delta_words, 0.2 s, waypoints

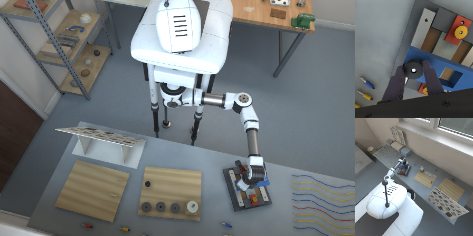R 371 1148 244, 0 100 0, 71 0 70, 31. Base. Camera 1284, 3 87 49, 100 -3 0

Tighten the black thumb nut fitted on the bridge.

R left 2 up 1 tipnear 1 cw 24 close 30 B500500500
